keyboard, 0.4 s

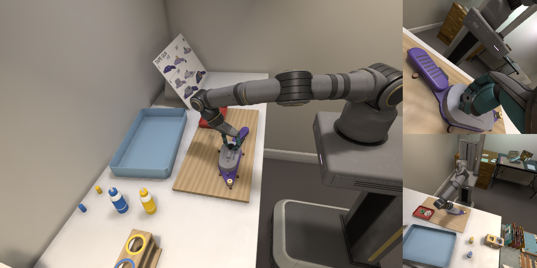R 59 605 623, 0 100 0, 86 0 -50, 20, tips 13 23 105, 18 57 106, 3 56 105. Base. Camera 662, -6 65 76, 100 9 0

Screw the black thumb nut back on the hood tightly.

> q1 z9 thumb 0 -7 0 index 0 7 0 middle 0 6 0
